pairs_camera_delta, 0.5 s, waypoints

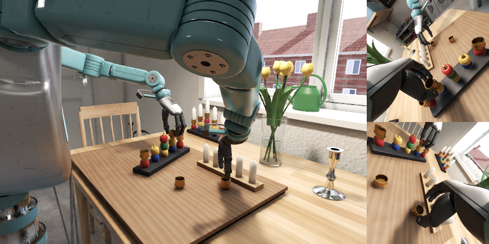R 123 138 691, 0 97 22, 4 -22 97, 52, tips 15 13 124, 24 80 125, 7 81 125. L -42 39 937, 0 97 23, -79 -15 60, 32, tips 16 -23 125, 24 -70 126, 6 -70 125. Base. Camera 374, 0 -97 -23

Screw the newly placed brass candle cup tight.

R: position x=+0 y=+0 z=+0 grip=-1 thumb thumb_x=+0 thumb_y=+0 thumb_z=+0 index index_x=+0 index_y=-1 index_z=+0 middle middle_x=+0 middle_y=+0 middle_z=+0 | L: position x=+0 y=+0 z=-2 rotation rx=-0.5 ry=-42.2 rz=-10.1 grip=+3 thumb thumb_x=-1 thumb_y=+2 thumb_z=+0 index index_x=+0 index_y=-2 index_z=+0 middle middle_x=+0 middle_y=-1 middle_z=+0 | base forward=+0 left=+0 turn_left=+0.0
